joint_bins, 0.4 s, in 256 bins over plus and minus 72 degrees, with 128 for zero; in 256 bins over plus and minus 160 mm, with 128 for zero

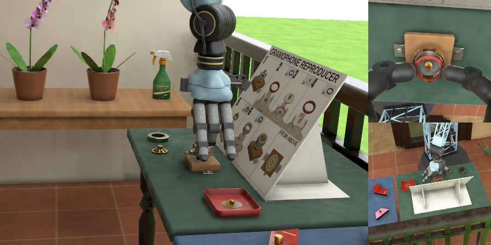R joints 14 45 -23 107 29 34 47, 606 -332 61, -1 1 -100, -22 -98 0, 33, tips 0 -30 158, 30 117 164, 0 26 160, -30 113 166. Torso joints 480. Camera -1 -1462 453, 42 87 -26, 90 -42 5

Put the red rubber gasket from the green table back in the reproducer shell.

128 129 128 128 128 127 128 29 128 128 128 128 128 129 128 127 128 128 128 129 128
